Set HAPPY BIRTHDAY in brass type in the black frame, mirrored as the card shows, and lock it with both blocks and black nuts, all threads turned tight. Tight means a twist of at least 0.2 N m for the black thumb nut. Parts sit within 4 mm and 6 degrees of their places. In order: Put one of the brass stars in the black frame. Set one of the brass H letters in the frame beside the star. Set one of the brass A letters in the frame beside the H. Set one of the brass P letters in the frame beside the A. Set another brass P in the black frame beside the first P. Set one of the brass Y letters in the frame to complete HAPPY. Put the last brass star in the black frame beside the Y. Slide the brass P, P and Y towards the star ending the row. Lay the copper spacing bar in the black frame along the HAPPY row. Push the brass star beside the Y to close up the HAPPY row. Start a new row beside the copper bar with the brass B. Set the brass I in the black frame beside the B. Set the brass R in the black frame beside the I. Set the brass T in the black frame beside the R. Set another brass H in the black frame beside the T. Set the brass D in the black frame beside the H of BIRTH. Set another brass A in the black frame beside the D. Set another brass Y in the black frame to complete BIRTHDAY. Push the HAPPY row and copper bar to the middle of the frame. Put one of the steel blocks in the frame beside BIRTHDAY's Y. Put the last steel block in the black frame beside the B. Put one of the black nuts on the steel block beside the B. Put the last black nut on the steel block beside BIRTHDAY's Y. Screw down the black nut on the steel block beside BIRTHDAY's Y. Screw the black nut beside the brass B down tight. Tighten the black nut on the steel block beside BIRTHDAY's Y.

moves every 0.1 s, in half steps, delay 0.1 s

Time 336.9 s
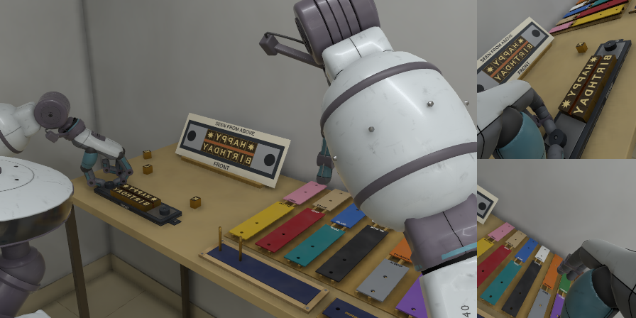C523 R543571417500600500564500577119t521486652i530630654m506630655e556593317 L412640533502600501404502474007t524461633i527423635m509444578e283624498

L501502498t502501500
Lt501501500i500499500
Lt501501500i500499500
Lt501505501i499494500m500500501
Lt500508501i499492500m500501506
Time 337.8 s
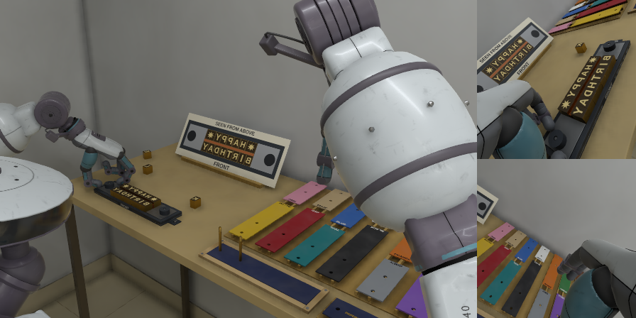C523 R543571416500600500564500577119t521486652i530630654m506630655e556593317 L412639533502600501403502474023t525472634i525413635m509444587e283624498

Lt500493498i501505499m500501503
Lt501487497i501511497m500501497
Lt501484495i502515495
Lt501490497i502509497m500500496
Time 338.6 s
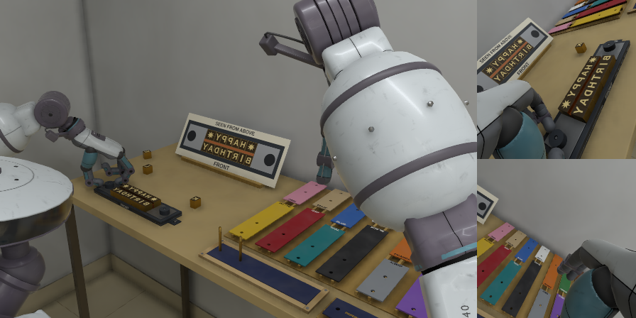C523 R543571417500600500564500577119t521486652i530630654m506630655e556593317 L412638533502600501403502476024t524473633i525410635m509446593e284624499

L500466500499500502500t496507509i498497507
L500468500t497503507i499499506
L501470498500498500500t500500503
L501460487500492500500
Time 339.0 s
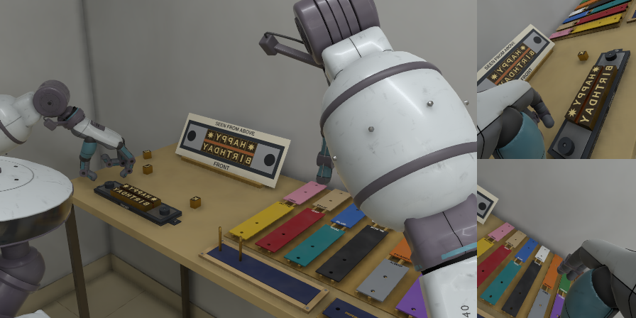C523 R543571417500600500564500577119t521486652i530630654m506630655e556593317 L412632533501600501403501476038t521482642i523402643m509446593e286624501

L503448475500482500500
L508436455499468502500t501501500
L511426439499454502500
L513430424499444502500e546474535
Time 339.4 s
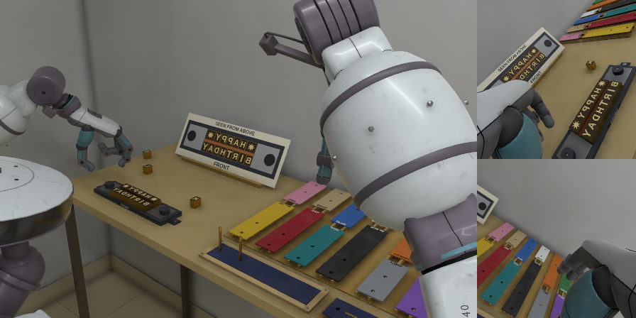C523 R543571417500600500564500577119t521486652i530630654m506630655e556593317 L413619526501600501409501458038t522482643i522401644m509446593e292622505

L512444422499442502500e556466537
L510460436499452502500
L507476457499466502500
L504490478499484502500
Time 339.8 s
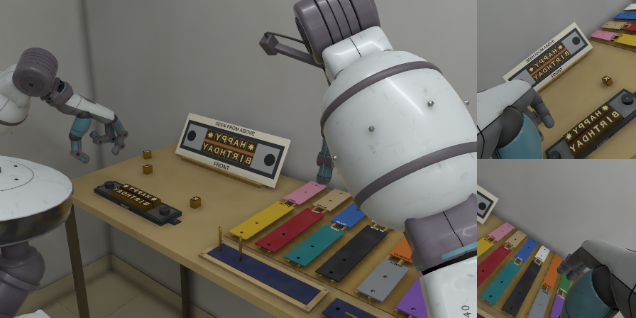C523 R543571416500600500564500577119t521486652i530630654m506630655e556593317 L415608511501600500431501427039t523483643i522401644m509446593e302616512

L501498494499496502500
hold
L500500500
hold
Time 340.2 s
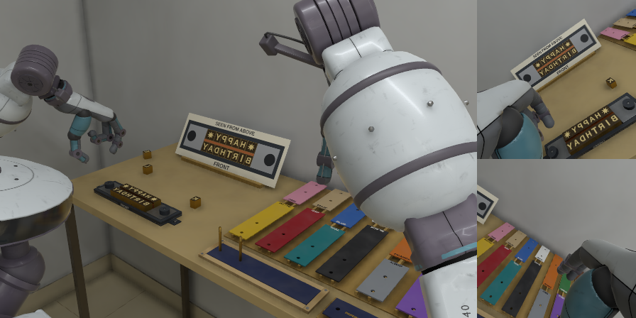C523 R543571417500600500564500577119t521486652i530630654m506630655e556593317 L415607509500600500435500424039t523483643i522401644m509446593e304615513

hold
hold
hold
hold
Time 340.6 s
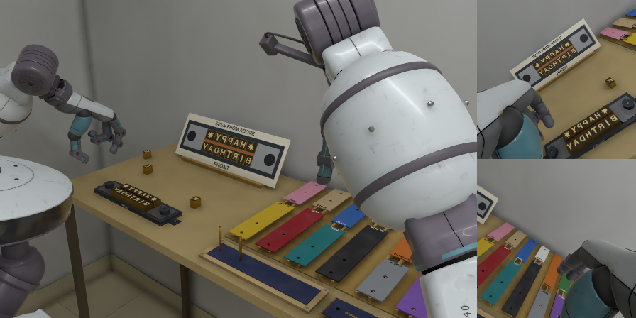C523 R543571417500600500564500577119t521486652i530630654m506630655e556593317 L415607509500600500435500424039t523483643i522401644m509446593e304615513

hold
hold
hold
hold
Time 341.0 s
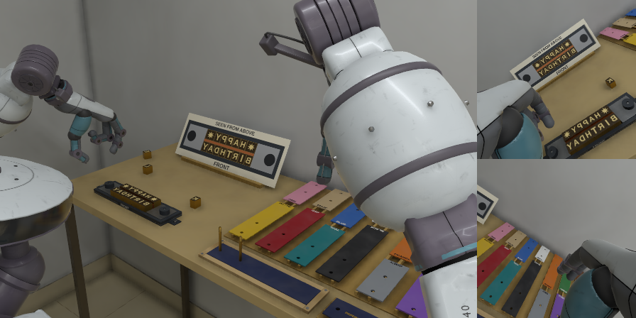C523 R543571417500600500564500577119t521486652i530630654m506630655e556593317 L415607509500600500435500424039t523483643i522401644m509446593e304615513

done
